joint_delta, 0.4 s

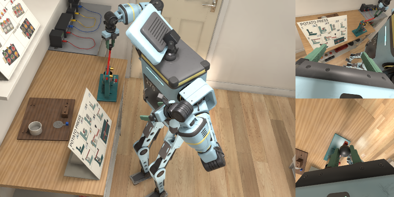R joints 76 141 -65 135 -71 82 76, 106 -530 242, 0 0 -100, -98 -17 0, 33. L joints 73 67 -11 121 -51 91 -9, 308 254 444, 16 -76 -63, -97 -25 5, 110. Torso joints 504. Base. Camera 974 1062 1533, -44 -57 -70, -84 54 10

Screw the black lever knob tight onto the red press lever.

R419530513501531430994497 L500500500500500500500500 B500500500
